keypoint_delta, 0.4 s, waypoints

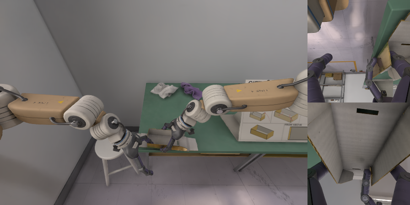R 41 452 286, -50 86 6, -2 6 -100, 73, tips 0 -46 146, 0 44 146. L -13 445 205, 57 82 0, 1 0 100, 102, tips 0 60 146, 0 -58 146. Base. Camera 469, 0 61 79, 100 0 0

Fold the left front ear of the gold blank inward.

R500500500500501487501499514t500501500i500495500 L460499534516492474504492507t500499500i500517500
